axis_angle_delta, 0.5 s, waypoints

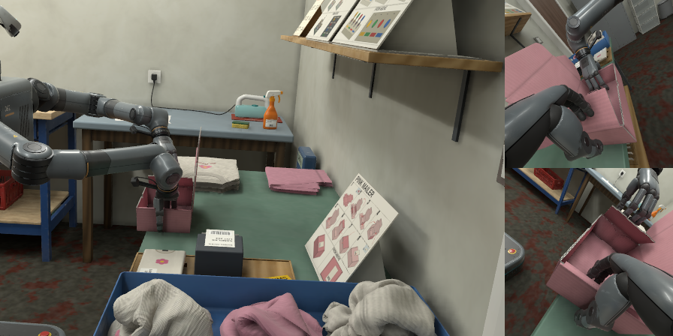R 602 -105 20, -2 -5 -100, -6 100 -5, 52, tips 16 13 123, 27 81 125, 6 81 124, -16 81 121. L 564 128 110, 7 -14 -99, -46 87 -16, 44, tips 17 -16 124, 26 -75 125, 6 -78 124, -15 -78 121. Base. Camera 847 -1641 626, 1 97 -26, 100 1 8

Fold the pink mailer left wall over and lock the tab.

right position: -0.1 -0.1 -1.3; rotation: -0.78 0.62 0.13 1.5; gripper: 6.0; thumb: 0.0 0.1 0.0; index: 0.0 0.0 0.0; middle: 0.0 1.8 0.3; ring: 0.0 0.0 0.0
left position: 2.0 -1.6 -2.9; rotation: 0.34 0.07 -0.94 23.9; gripper: 4.8; thumb: 0.0 0.0 0.0; index: 0.1 -1.0 0.0; middle: 0.0 0.0 0.0; ring: 0.0 0.0 0.0
base: 0.0 0.0 -0.1
